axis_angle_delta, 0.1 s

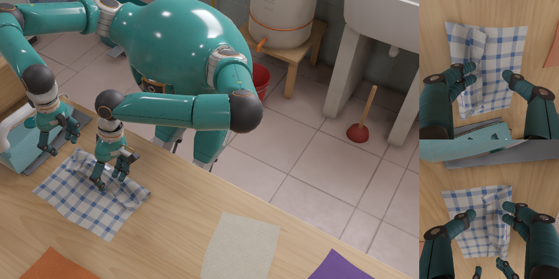R 507 -27 98, 0 -1 -100, -100 0 0, 42, tips 0 -30 146, 12 29 147, -12 29 147. L 515 154 82, 24 0 -97, 97 1 24, 42, tips 0 30 145, 12 -29 147, -12 -28 147. Base. Camera 947 767 1052, -54 -38 -75, -57 82 0

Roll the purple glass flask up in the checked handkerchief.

right position: -3.7 -2.1 1.6; rotation: -0.44 0.89 -0.08 0.3; gripper: 4.2; thumb: 0.0 0.0 -0.1; index: 0.0 -0.1 0.0; middle: 0.0 0.0 0.0
left position: -2.7 -3.5 -0.2; rotation: 0.01 -1.00 -0.04 11.5; gripper: 4.1; thumb: 0.0 0.0 0.0; index: 0.0 0.0 0.0; middle: 0.0 0.0 0.0
base: 0.0 0.0 0.0
